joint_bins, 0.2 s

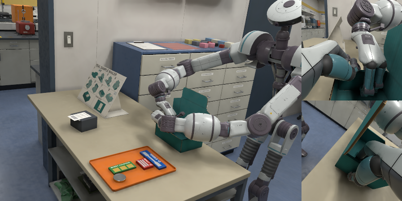R joints 57 53 -59 93 99 -69 -70, 603 -244 23, -1 0 -100, -10 99 0, 3, tips 22 54 152, 30 78 154, 5 77 151. L joints 59 2 -47 54 102 -72 -42, 658 -235 64, -55 -45 -71, -29 89 -34, 0, tips 48 -78 127, 30 -53 80, 8 -50 80. Torso joints 548. Base. Camera 1571 1039 759, -51 -79 -33, -85 51 9

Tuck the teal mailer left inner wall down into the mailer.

128 128 128 128 128 128 128 0 128 128 128 128 128 128 128 128 128 129 130 129 133 128 127 133 0 128 128 128 128 128 128 127 129 129 129 128 128 128
